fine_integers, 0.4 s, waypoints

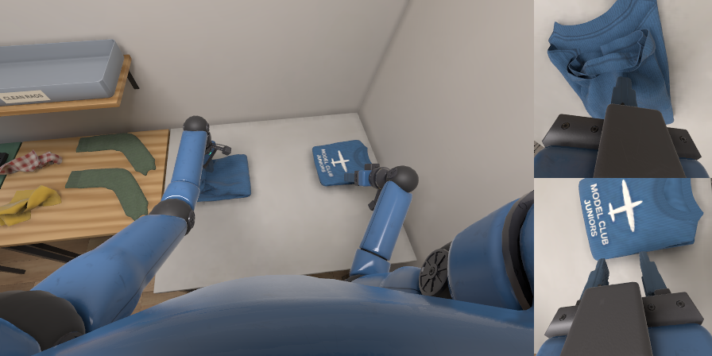R 477 -368 894, 52 15 -84, 1 -98 -17, 50. L 605 163 841, -6 3 -100, 89 -45 -7, 0. Base. Camera 96 -7 1641, 48 -5 -87, -11 -99 0
47714,-36795,89369,-28585,634,-8102,4991,60504,16261,84142,-26273,-16170,596,0,0,0,0

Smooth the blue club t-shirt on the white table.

47793,-36824,89284,-28559,481,-8172,4991,60482,16063,81342,-26498,-16040,488,0,13,-27,-4
